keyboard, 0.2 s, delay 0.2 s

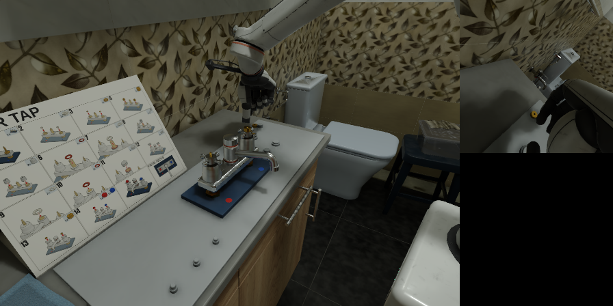R 60 376 851, -1 100 -1, 26 1 96, 19, tips 24 38 155, 24 95 157, 9 62 105, -14 57 94, -30 55 85. Base. Camera 453, -1 52 86, 100 2 0

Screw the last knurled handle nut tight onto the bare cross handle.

> d9 f18 w26 q6
